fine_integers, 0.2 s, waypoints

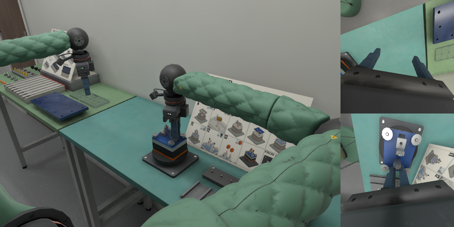R 729 6 979, 0 -1 -100, 99 14 0, 12. L 785 460 1064, 0 0 -100, 71 71 0, 88. Camera 6 -389 1487, 77 44 -46, 47 -88 -5
72861,561,97937,20593,23712,-95,1213,78470,45952,106381,11989,29026,-32,8810

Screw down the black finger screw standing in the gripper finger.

72968,541,97969,18040,25726,-36,238,78451,45941,106371,11993,29027,-29,8810
